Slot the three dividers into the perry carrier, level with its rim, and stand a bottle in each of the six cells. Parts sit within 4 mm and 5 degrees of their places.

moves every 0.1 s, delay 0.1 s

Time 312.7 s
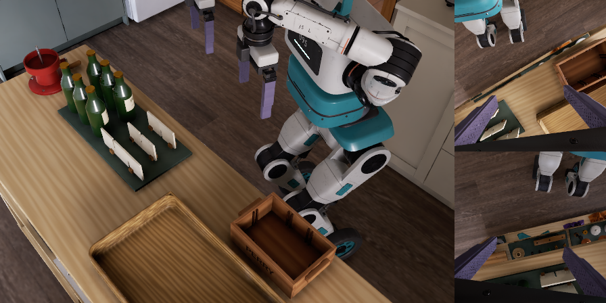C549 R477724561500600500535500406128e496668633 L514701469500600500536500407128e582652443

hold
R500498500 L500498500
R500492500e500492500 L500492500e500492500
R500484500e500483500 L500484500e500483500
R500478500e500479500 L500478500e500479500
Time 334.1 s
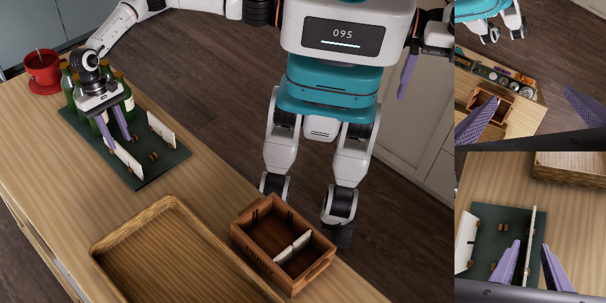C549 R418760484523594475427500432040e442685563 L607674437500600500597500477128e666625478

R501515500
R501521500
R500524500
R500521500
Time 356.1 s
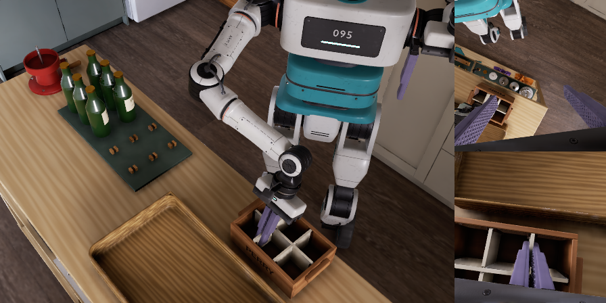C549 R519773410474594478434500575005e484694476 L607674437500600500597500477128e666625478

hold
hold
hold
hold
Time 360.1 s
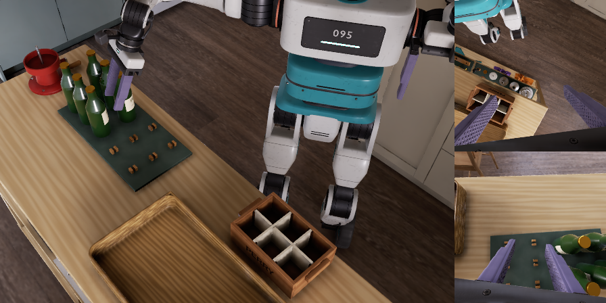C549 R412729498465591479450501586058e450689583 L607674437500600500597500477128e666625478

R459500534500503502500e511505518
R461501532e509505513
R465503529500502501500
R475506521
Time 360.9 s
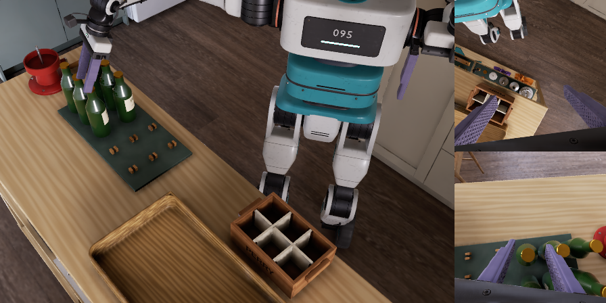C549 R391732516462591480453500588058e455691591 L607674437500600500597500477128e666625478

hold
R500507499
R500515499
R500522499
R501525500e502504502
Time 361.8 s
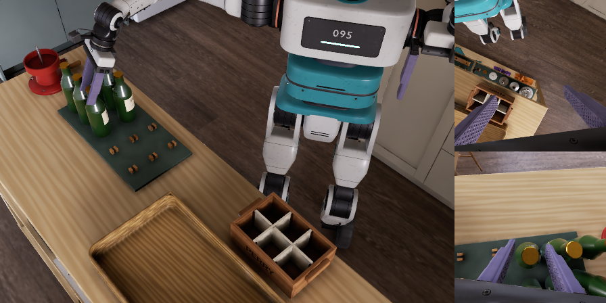C549 R391745516462591480453500588058e456692592 L607674437500600500597500477128e666625478

R500500500
R500500500500500500460
R500500500500500500460
R500500500500500500460
hold
R500500500500500500460
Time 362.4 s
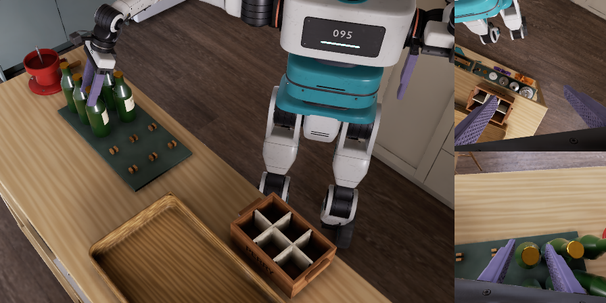C549 R391745515462590480453500588039e456692592 L607674437500600500597500477128e666625478

R500500500500500500471
hold
hold
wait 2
R500489500
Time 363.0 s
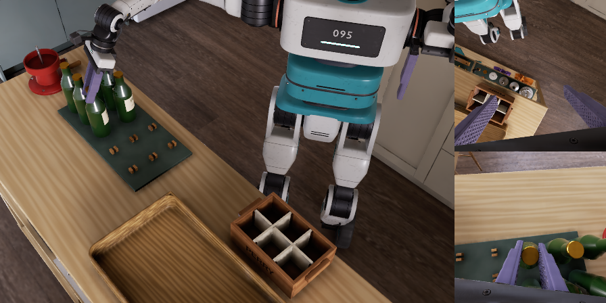C549 R391745515462590480453500588028e456692592 L607674437500600500597500477128e666625478

R501476499
R506460494500498500500
R514452489500496500500e494500492
R525457480499493501500
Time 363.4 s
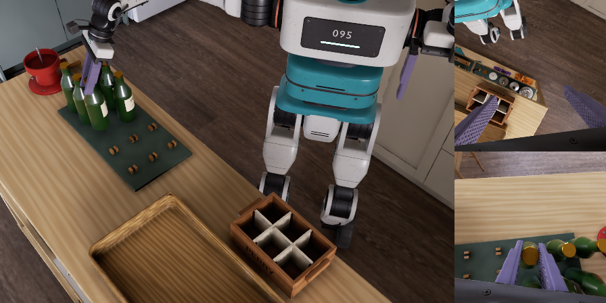C549 R394730513464591480451500587028e454691590 L606673437500600500597500477128e666625478

R534469473499490501500
R540481468500488500500
R543489466500488500500
R544495466499488500500e492499486
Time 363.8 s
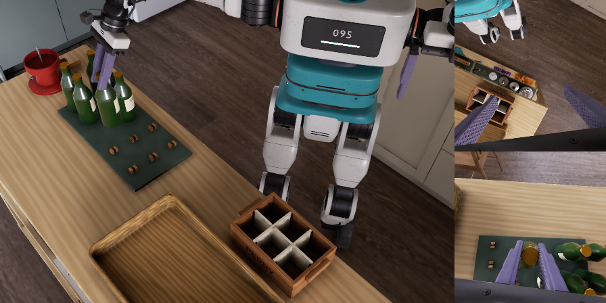C549 R411721500467591474437499578028e451689585 L606674437500600500597500477128e666625478

R544497466499487500500
R544498466500487500500
R544499466500487500500
R545499466500487499500
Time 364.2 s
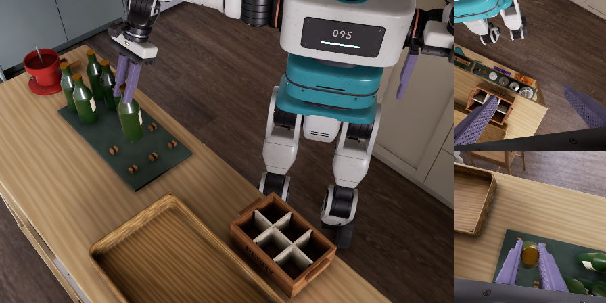C549 R430721485472590468423499564028e447687577 L606674437500600500597500477128e666625478

R545498467500488499500
R544498467500488500500
R545499467499487500500
R545499467499487500500
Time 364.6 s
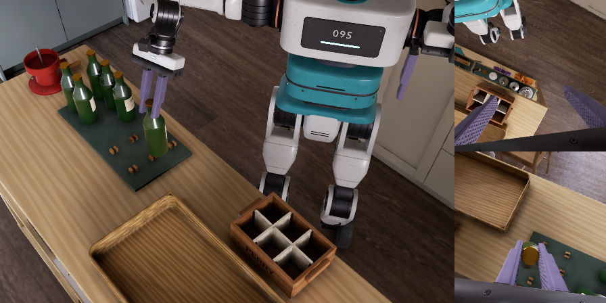C549 R450721470480591463412500548028e442684564 L606674437500600500597500477128e666625478

R545498468500487500500
R545497468500487500500e496489460
R545498468500487500500
R544498468500488500500
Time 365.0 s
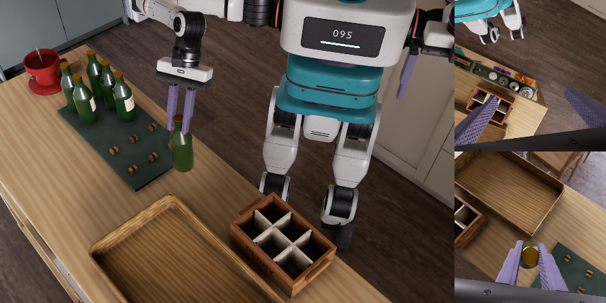C549 R470721456487591460405499530028e440679545 L606673437500600500597500477128e666625478

R545499468500488499500
R545498468499487499500
R545498469499487500500e510491457
R546498469499487500500e514490456
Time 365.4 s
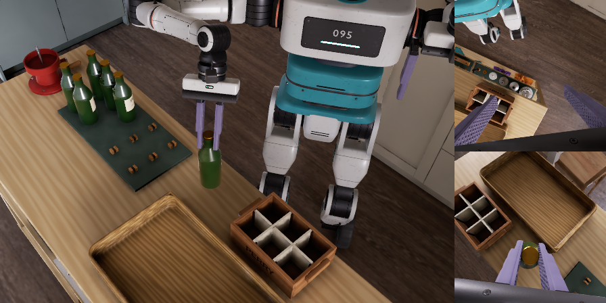C549 R490721442495591458401500511028e443676524 L606674437500600500597500477128e666625478

R546497469500488500500e517493455
R545498469500488500500e520493457
R545498469499487500500
R545498469499487500500
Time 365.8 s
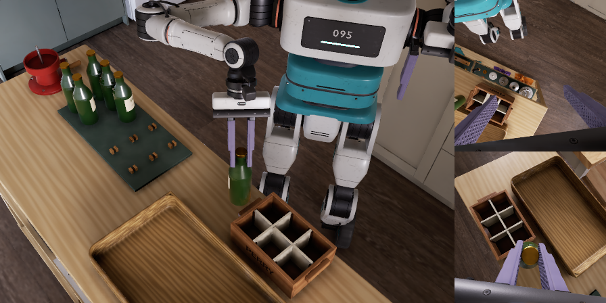C549 R510721428503591458400500492028e452673505 L607674437500600500597500477128e666625478

R545498470499487500500
R545498469499487499500
R545498470500488499500
R545497470500488500500
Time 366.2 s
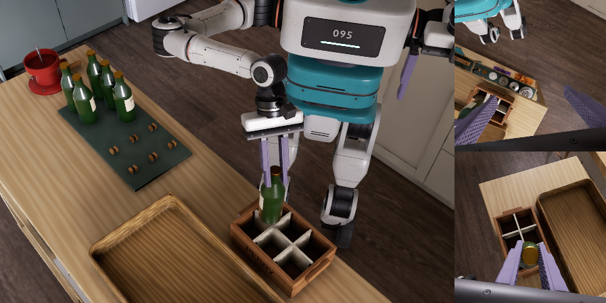C549 R531721414512591460404500472028e466672489 L607674437500600500597500477128e666625478

R544498470499488500500
R541500473499488500500
R536503476499490500500
R525506482499493499500
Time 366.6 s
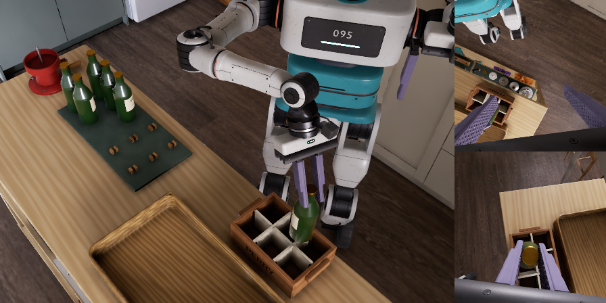C549 R549722402518591462410500456028e482673477 L607674437500600500597500477128e666625478

R514508490499496499500
R505505496500498500500
hold
hold
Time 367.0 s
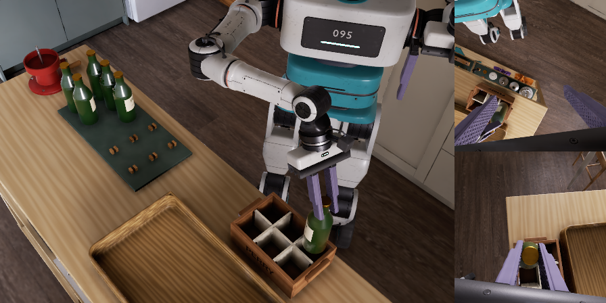C549 R553725400520591463412500452028e485675475 L607674437500600500597500477128e666625478

hold
hold
R499497500
hold
hold
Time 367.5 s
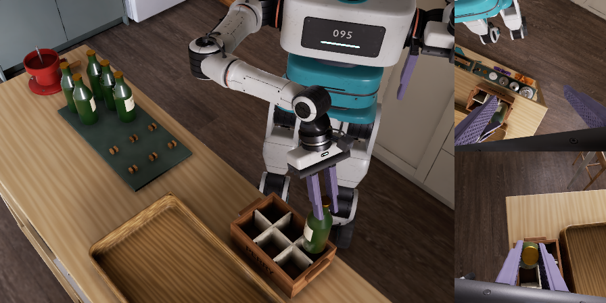C549 R553725399520591463412500452028e485675475 L607674437500600500597500477128e666625478

hold
R500504501
R500510501
R499517501
R500520501e498508500
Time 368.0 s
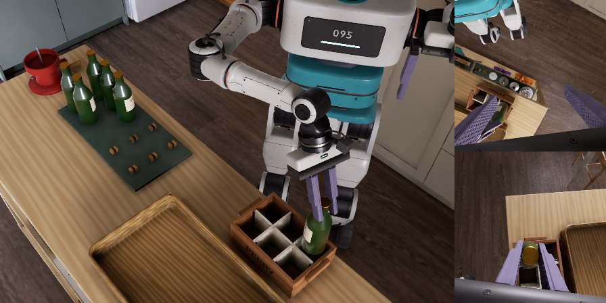C549 R553728399520591463412500453028e485677475 L607674437500600500597500477128e666625478

R500522501e497508501
R500521500e499509500
R500521501e499510500
R500517501e501508499
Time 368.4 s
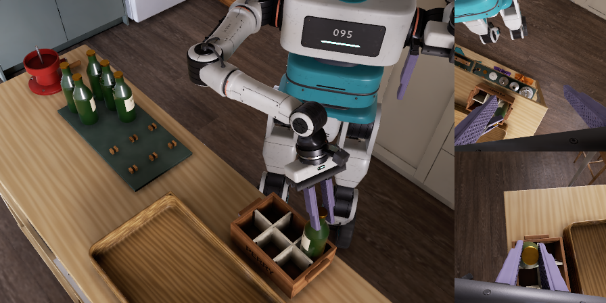C549 R553739399520591463412500452028e484682475 L607674437500600500597500477128e667624478

R500513501e501505499
R500510500500500500530
R500503500
hold
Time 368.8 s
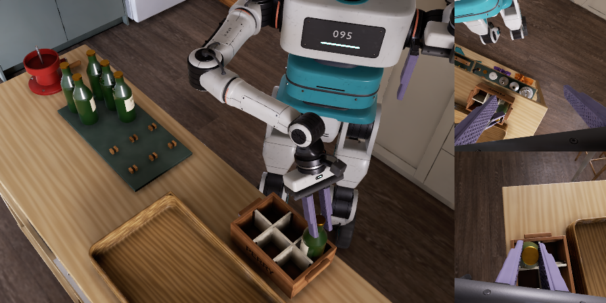C549 R553745399520591463412500452028e484684475 L607674437500600500597500477128e666625478

hold
hold
hold
hold
